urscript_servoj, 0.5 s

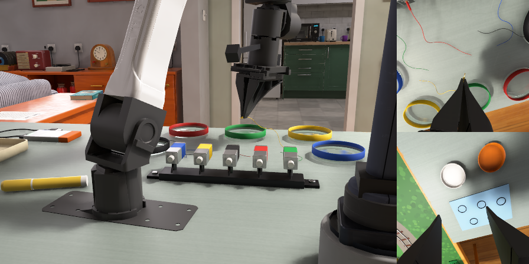R joints 1 23 78 78 90 1, 398 -294 118, 3 0 -100, 1 100 0, 75. L joints 21 25 86 72 95 0, 369 196 74, -1 10 -100, 36 93 8, 1. Camera -338 56 217, 92 31 -24, 31 -95 -2
servoj([0.0123, 0.3955, 1.3541, 1.3579, 1.5675, 0.0261]) # right
rq_move(0) # right
servoj([0.3702, 0.4321, 1.4950, 1.2622, 1.6547, 0.0002]) # left
rq_move(250) # left

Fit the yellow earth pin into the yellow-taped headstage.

servoj([0.2797, 0.1854, 1.8882, 1.1827, 1.6781, 0.3575]) # left
rq_move(255) # left
